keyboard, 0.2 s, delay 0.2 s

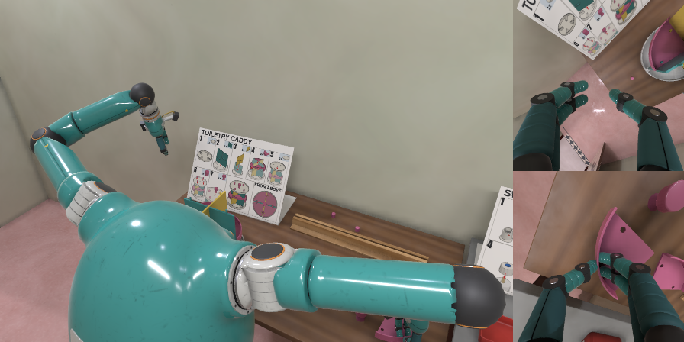R 362 937 622, -1 99 10, -8 -10 99, 0, tips 0 -8 144, 12 6 146, -12 7 146. L -338 656 1175, 6 94 34, 29 31 -91, 30, tips 0 24 146, 12 -23 147, -12 -23 147. Base. Camera 1753, -2 55 84, 100 3 0

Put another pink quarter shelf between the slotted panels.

R> a39 r14 w21
